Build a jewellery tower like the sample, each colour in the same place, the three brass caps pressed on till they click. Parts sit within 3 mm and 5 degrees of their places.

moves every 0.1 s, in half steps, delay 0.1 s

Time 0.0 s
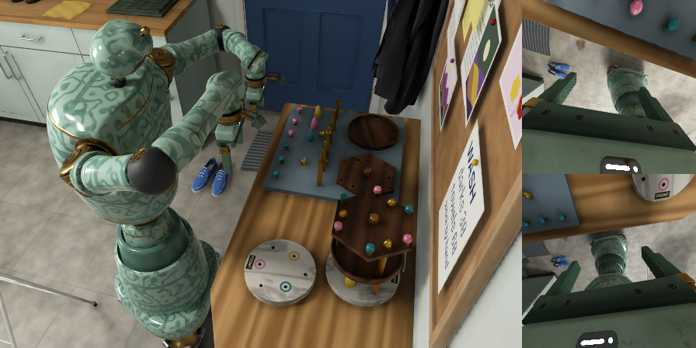C546 R471693460501600501481501402110e438641395 L484729551500600500481500402110e453687615

hold
B501497498
B505490493
L500498498 B510481486
B515471479
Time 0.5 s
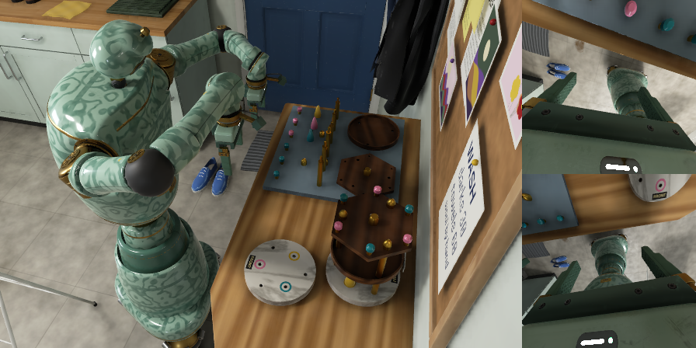C546 R471693457501600500479500402110e438641393 L486729547500600499480499402110e455687613

B518463473
B521457470
R496498498 B523453467
R498498498 B523452466
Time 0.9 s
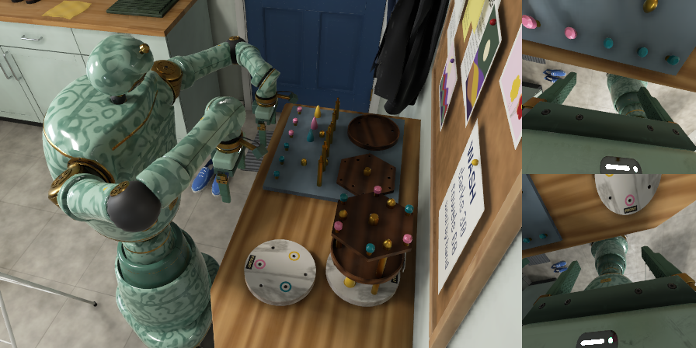C546 R472693431501600500472501404110e434641373 L494729521500600500472499404110e467687591

B522453466
B521457469
B519463473
B515470479
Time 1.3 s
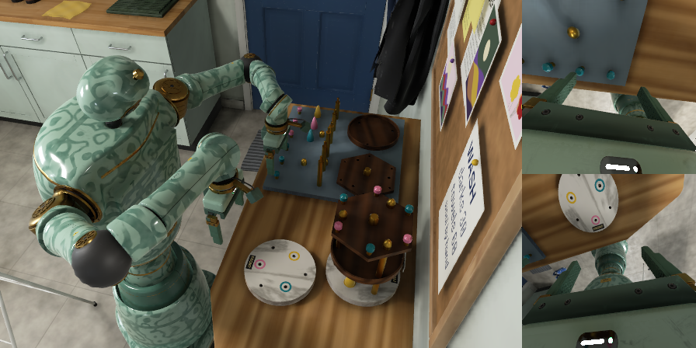C546 R470693398501600501462501408110e425641342 L501729485499600500462500408110e483687554

B510479485
B505489492
hold
hold
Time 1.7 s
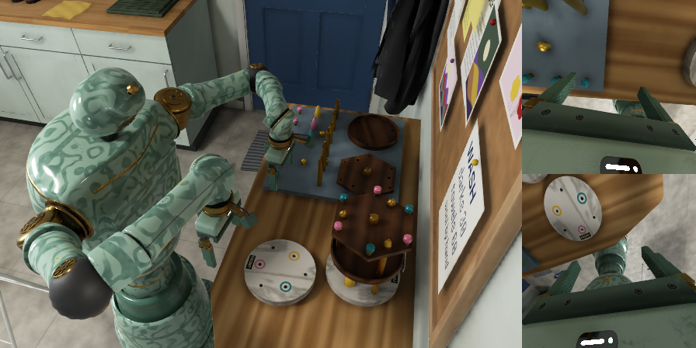C546 R469693390501600501459501409110e422641334 L502729475500600500459500409110e486687545

hold
hold
hold
hold
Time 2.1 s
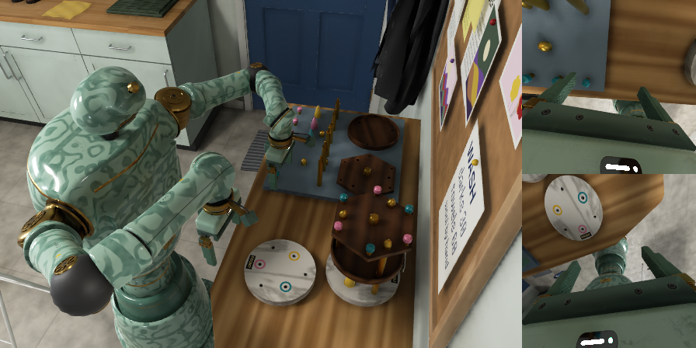C546 R469693390501600500459501409110e423641334 L502729476499600500459500409110e486687545

hold
hold
hold
R477500492 L504492518500498498500
R452498484 L512482539500498496460
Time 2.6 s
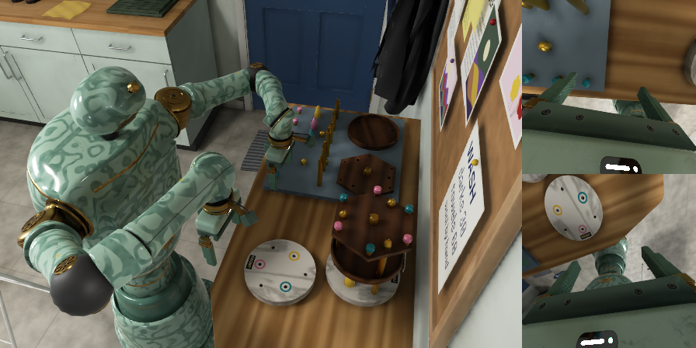C546 R469693390501600500459501409110e421641333 L502729476500600500459500409110e485687546

R423498475 L518476563497496492460
R406498467 L526474580497496490460
R396498464 L531476593497494490472
R394498464 L535480593497494490500
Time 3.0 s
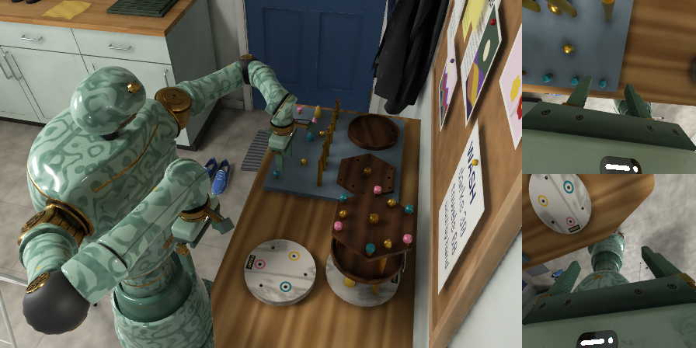C546 R455693385501600500459501409110e412642326 L506725488504600498462500408059e477683555

R396500464 L536488587497494490500
R402500465 L542496582499494490500
R421498471 L546508582499494490500
R444498481 L548518584497494490500
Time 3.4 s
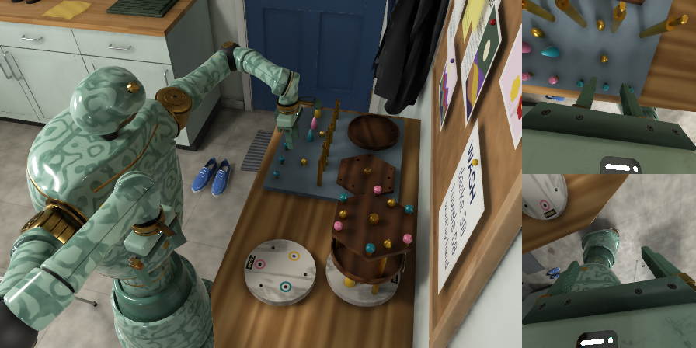C546 R431693377502600500459501409110e391646315 L516723508512599496466500406042e461676566

R471500491 L548524586497494490500
L546526584497494490500
L542526580497494488500
R500498500 L537524571499496488500
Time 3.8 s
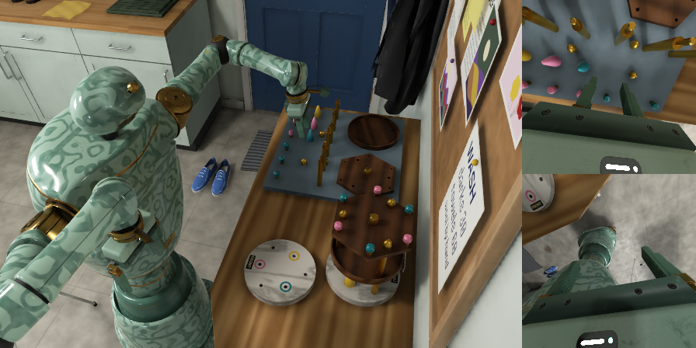C546 R426693375501600500459501409110e387648314 L526728526519598494470500404042e454673569

L527520552499496490500
L517516531497496494500
L507510513
L502502504
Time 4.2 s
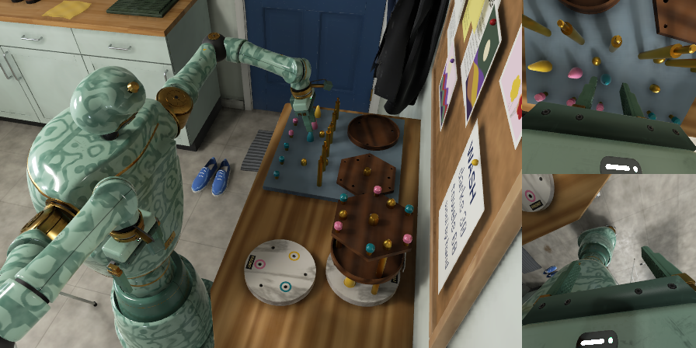C546 R426693375501600500459501409110e387647314 L531732536525597493473500404042e452672570

hold
hold
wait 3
L498500498
hold
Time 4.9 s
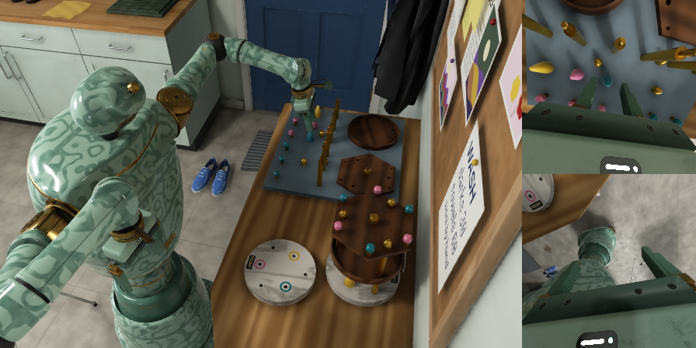C546 R426693375501600500459501409110e387647314 L531732536525597493473500404042e452672569

hold
hold
L498506500
L498514500
L500528500
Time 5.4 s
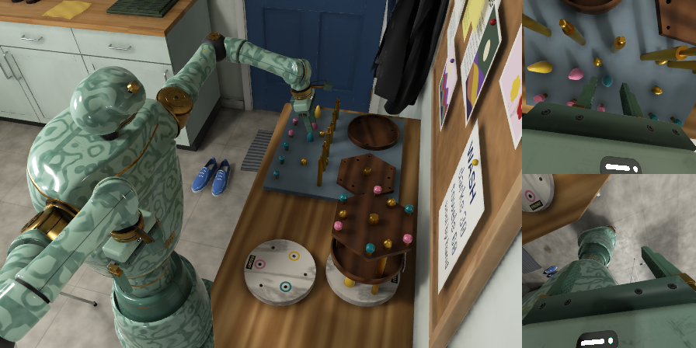C546 R426693375501600500459501409110e387647314 L531734536525597493473500404042e452672570

L500542500
L500548500
L498546502
L498536500500500498500
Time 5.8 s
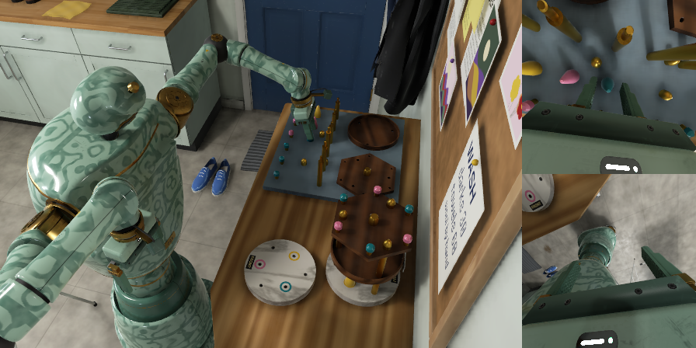C546 R426693375501600500459501409110e387647314 L531743536525597493473500404042e454673569

L500524500
L500512500
hold
hold
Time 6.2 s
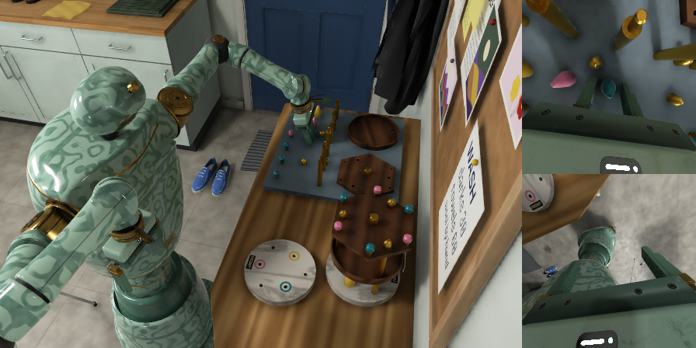C546 R426693375501600500459501409110e387647314 L531746536525596493473500404042e454673569

L498498500500500500460
L498498500500500500460
L500498500500500500460
L500498500500500500490
L500496500500500500490
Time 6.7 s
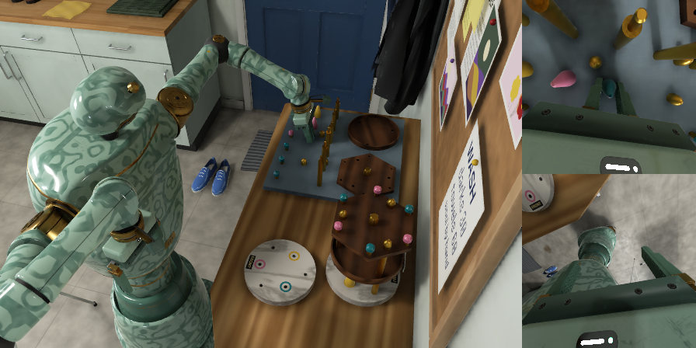C546 R426693375501600500459501409110e387647314 L531746536525597493473500404025e454673569

L500484500500500500490e496506502
L500472498
L497466488500502500500
L495468472
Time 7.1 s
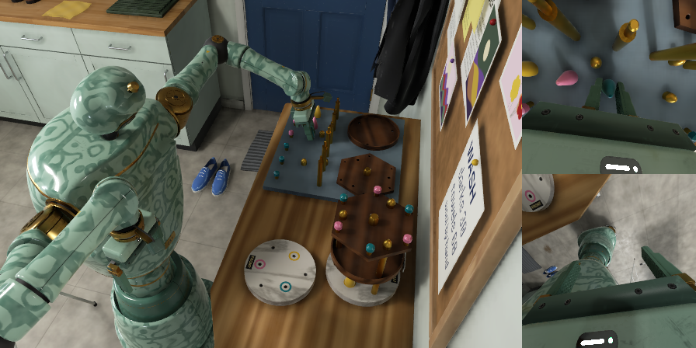C546 R426693375501600500459500409110e387647314 L531742535525596493473500404025e453674569

L492470442500504500500
L488470415500506500500
L486468395500508500500
L483470389500508500500
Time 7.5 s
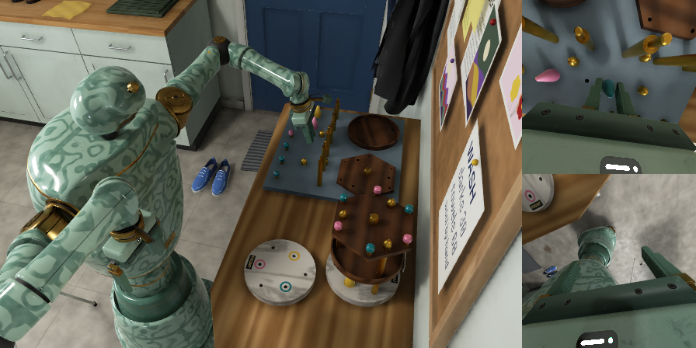C546 R426693375501600500459500409110e387647314 L529736522525596492470500405025e456675568

L483474387500508500500
L483478389498508500500
L481482389498508500500
L481486387500508500500
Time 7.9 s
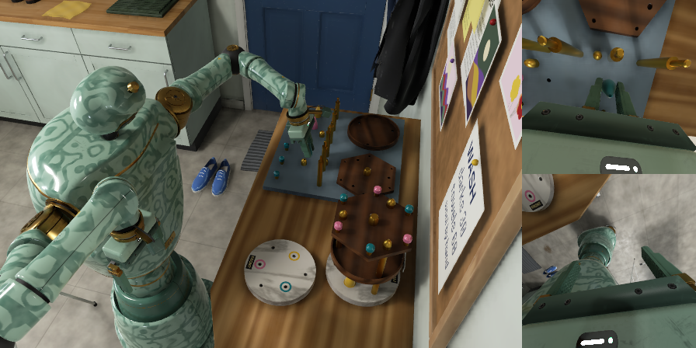C546 R426693375501600500459500409110e387647314 L525730495524596490463500407025e471681560

L483490385500508500500
L483496383500506500500e574522431
L483504385498506500500
L485508387498508500500
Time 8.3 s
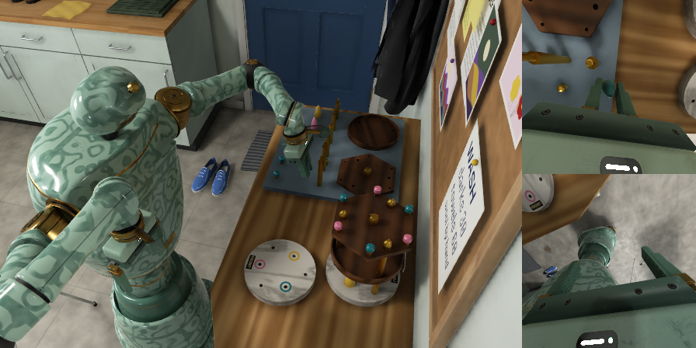C546 R426693375501600500459500409110e387647314 L521730471524597490459500409025e486687545

L483512387500508500500
L483516387500508500500
L481514385498508500500
L479514387498508500500
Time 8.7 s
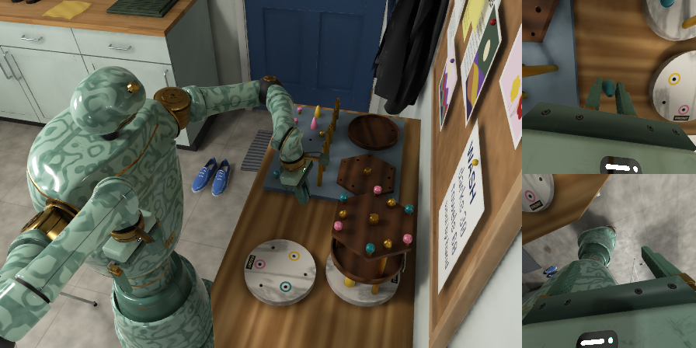C546 R426693375501600500459500409110e387647314 L518733447523597489454500411025e498691525

L475512388498508498500
L473512388498508498500
L471510388500506500500
L471510388500506500500e506514391
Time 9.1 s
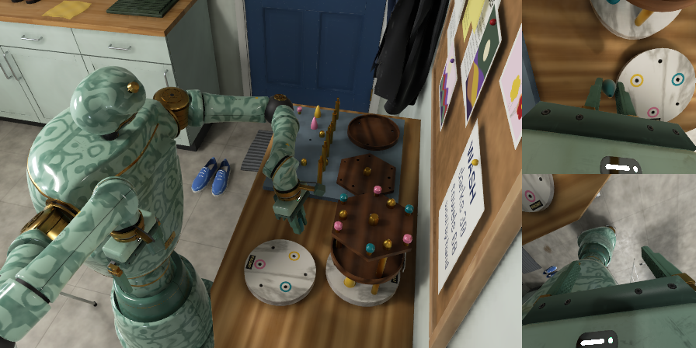C546 R426693375501600500459500409110e387647314 L513736424523597488449501414025e503692502

L471508388498508500500
L471510390498508500500
L472510396498508500500
L473510404498508500500
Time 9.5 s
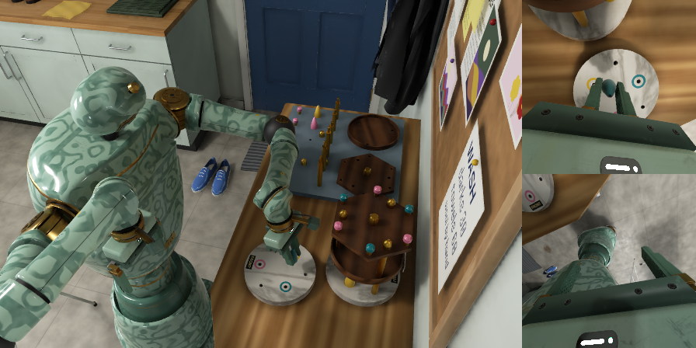C546 R426693375501600500459500409110e388647314 L507738400522597487445501417025e501694479

L479510430498506500500
L486508455498504500500
L494506480
hold
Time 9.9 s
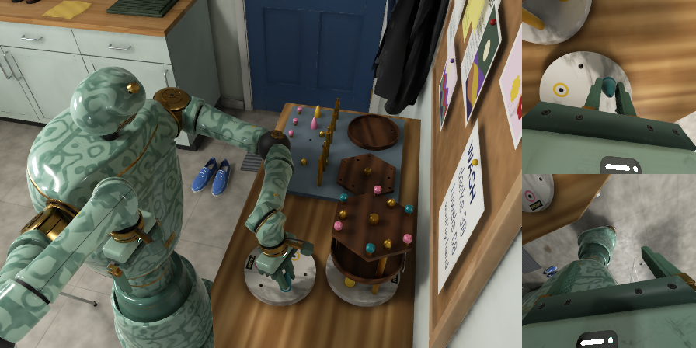C546 R426693375501600500459500409110e387647314 L503740389521597485442501419025e498695469

L500500500
hold
hold
L496504504
L495512507
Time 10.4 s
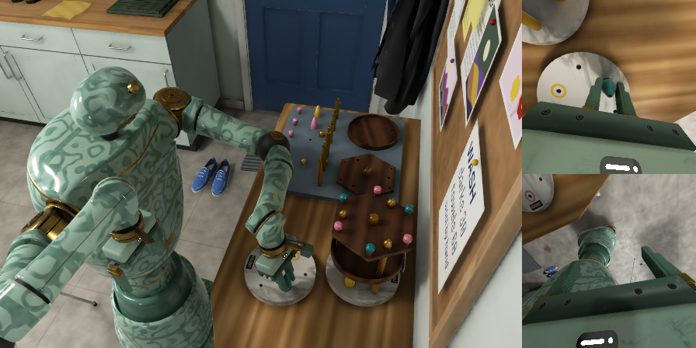C546 R426693375501600500459501409110e387647314 L503740389521597485442500419025e498695469

L496516504
L498516502
L500514502
L500514500
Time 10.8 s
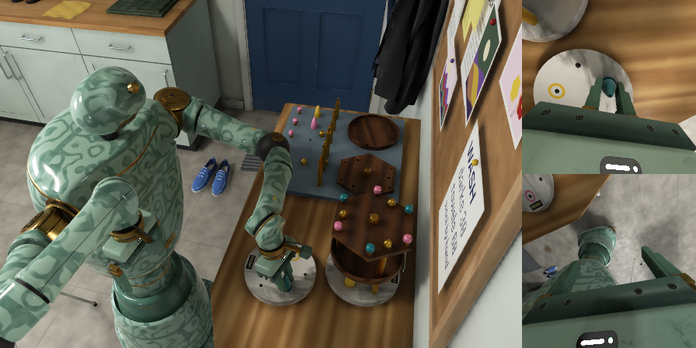C546 R426693375501600500459501409110e387647314 L503744390521597485442500419025e497697470

L500508500
hold
hold
hold
L498500500500500500518
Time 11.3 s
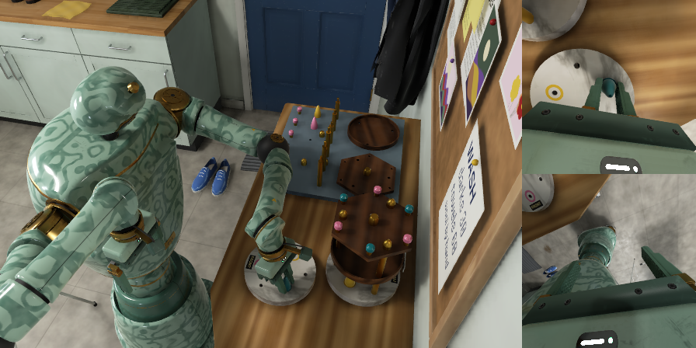C546 R426693375501600500459501409110e387647314 L503744390521597485442500419025e497698470

hold
hold
hold
L498490502
L494476505500498502500
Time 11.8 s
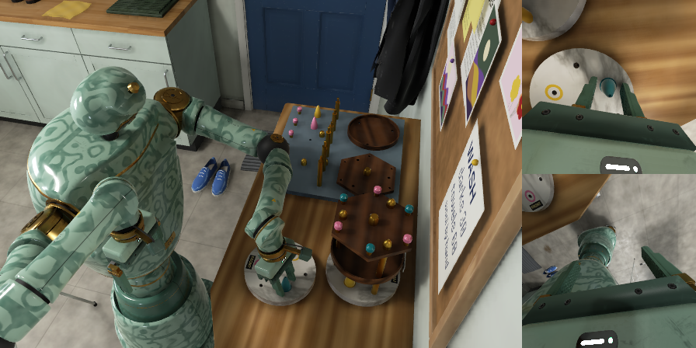C546 R426693375501600500459501409110e387647314 L503745390521597485442500419043e497698470

L485458515500494502500
L467446535500490504500
L462444560500488504500e520460542
L466448584502490504500e522460562
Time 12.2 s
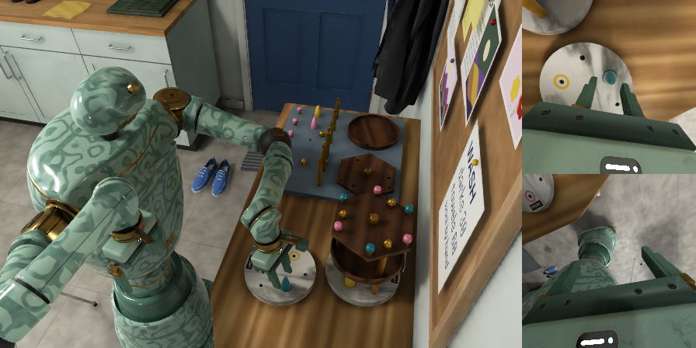C546 R426693375501600500459501409110e387647314 L498736395520597486446499416043e500690475

L480458600503490506500
L496470609503488506500
L511480613503488506500
L519488613503488506500e500490608
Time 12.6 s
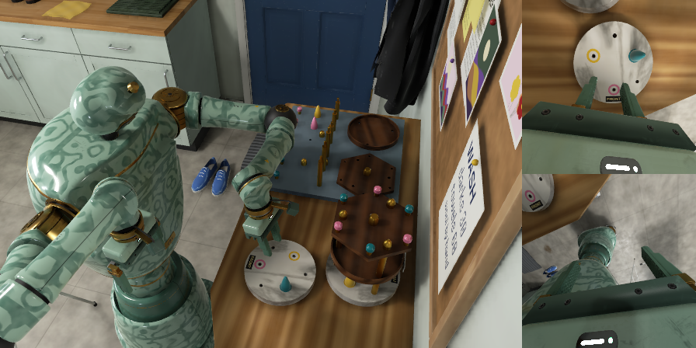C546 R426693375501600500459501409110e387647314 L495728416519598488453498412043e504684495

L527494612503488506500e493498611
L533496611502488504500e485500612
L537498611502490504500e474500609
L539498611502490504500e466500606
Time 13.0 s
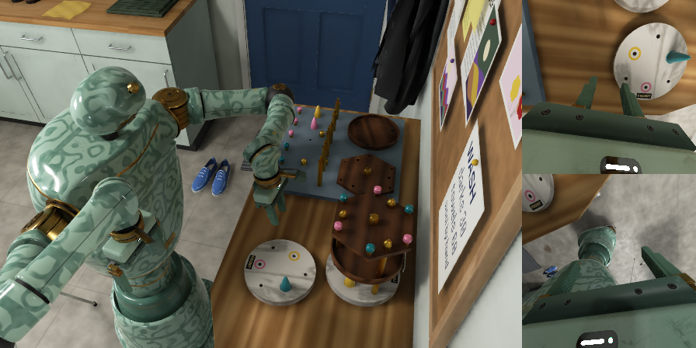C546 R426693375501600500459501409110e387648314 L501726439516598490460497408043e501684518

L539498613505488506500e460498602
L539498611505488506500
L539496611502488504500
L539496611502488504500
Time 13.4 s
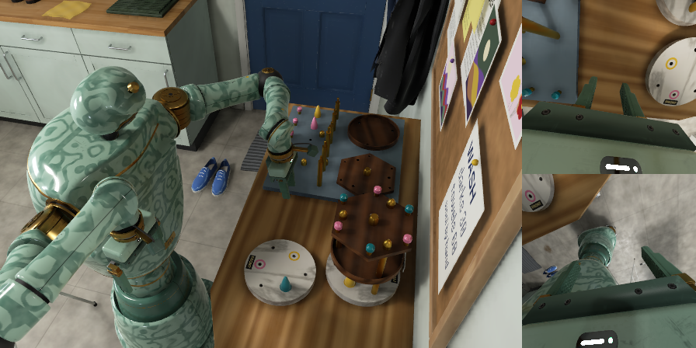C546 R426693375501600500459501409110e387647314 L510726462513599493468498405043e491683539

L537496611502488504500
L535496611502488504500
L533496609502490504500
L531494610502490504500
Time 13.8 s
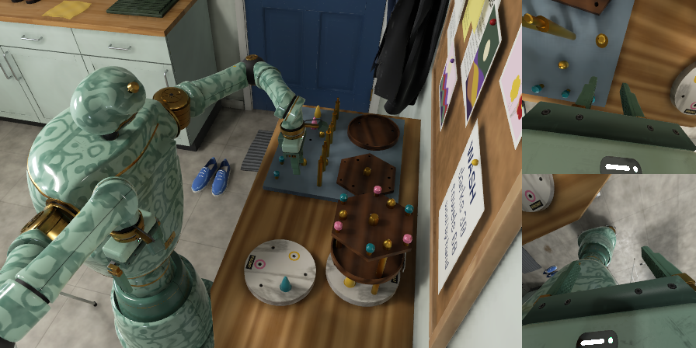C546 R426693375501600500459501409110e387647314 L517725485511599494476497403043e479681554

L529496610502488504500
L529498610502488504500
L529498610502488504500
L527500610502490504500
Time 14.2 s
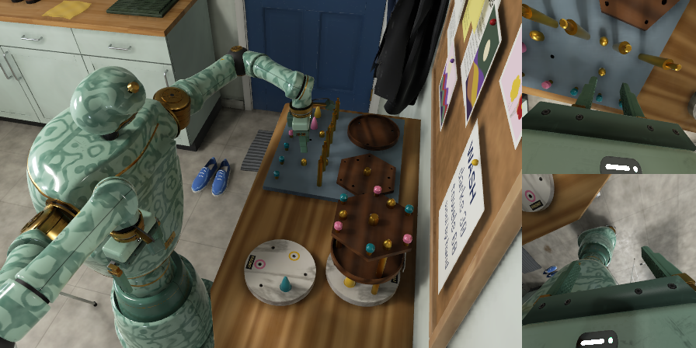C546 R426693375501600500459501409110e387647314 L523725505509600496483497401043e470679561

L527502610502490504500
L525506610502488504500
L525508610502488504500
L525510610502488504500
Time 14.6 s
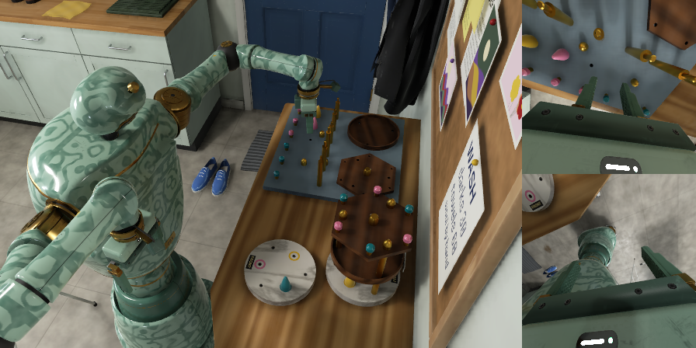C546 R426693375501600500459501409110e387647314 L529726531505600497492498400043e462677565

L527512610502490504500
L526516608502490504500
L526520602502488504500
L525524596502488504500
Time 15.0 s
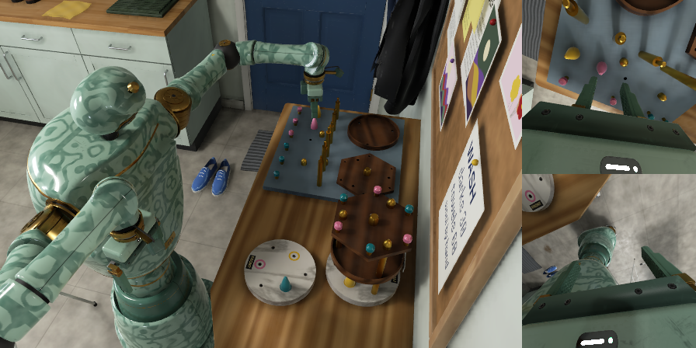C546 R426693375501600500459501409110e387647314 L535728554502600498500498400043e463677565

L522524578502490504500
L515520555502492502500
L509514529
hold
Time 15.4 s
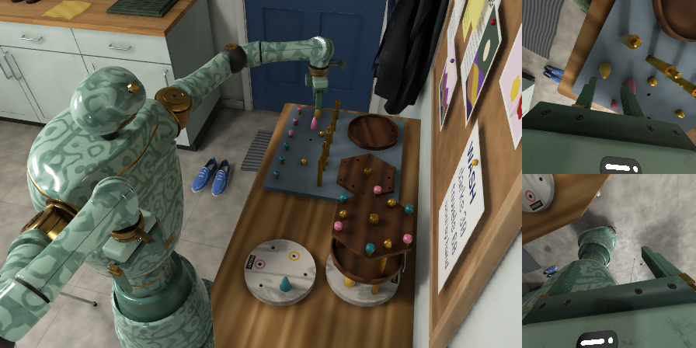C546 R426693375501600500459501409110e387647314 L539733569500600499507499400043e467679563

hold
hold
hold
L502510500502498500500
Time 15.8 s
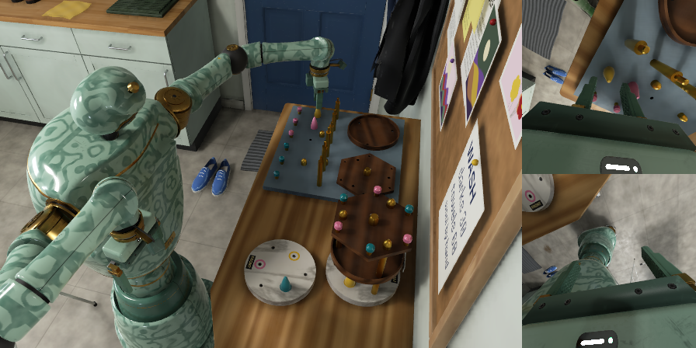C546 R426693375501600500459501409110e387647314 L539734570500600499507499400043e467679563

L504524502
L504544500
L502556500
L500552500
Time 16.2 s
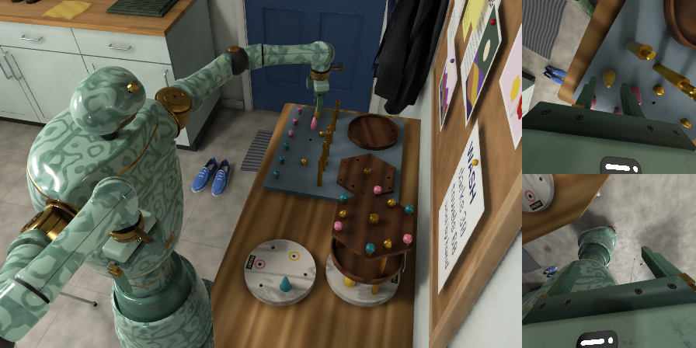C546 R426693375501600500459501409110e387647314 L540740570500600500508500400043e468681562

L500536500
L498516500
L498504500
hold
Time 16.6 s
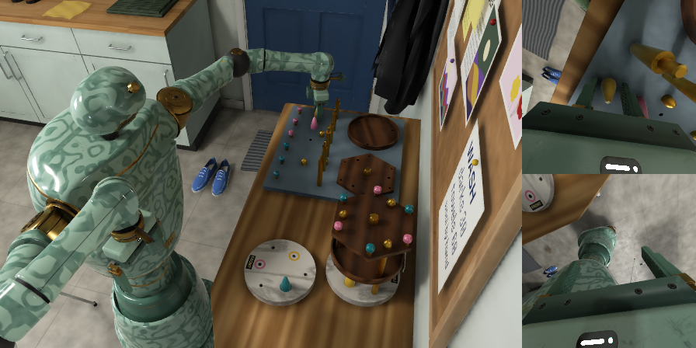C546 R426693375501600500459501409110e387647314 L540747570500600500508500400043e469682561

L500498500500500500460
L500498500500500500460
L500500500500500500475
hold
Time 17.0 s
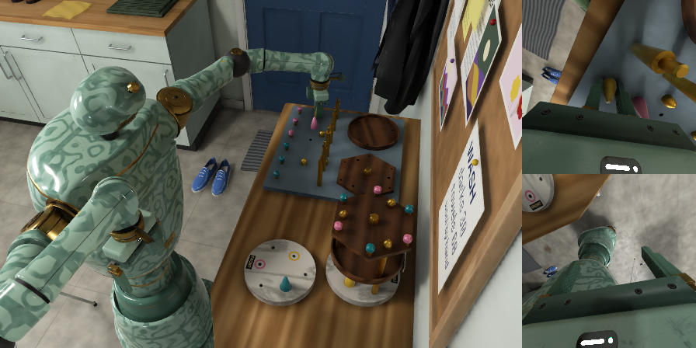C546 R426693375501600500459501409110e387647314 L540747570500600500508500400024e469682561

L498496500
L498486500
L500470500
L500452496500502500500
L499440488500504500500
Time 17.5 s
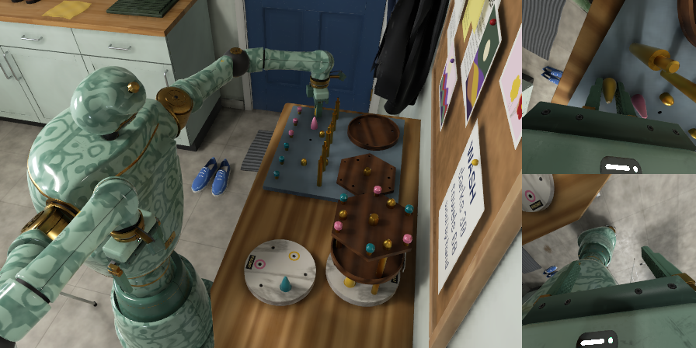C546 R426693375501600500459500409110e387647314 L540743570500600500508500400024e468681562

L499434466500506500500
L498436440500508500500
L496448416500510500500
L494466400500510500500
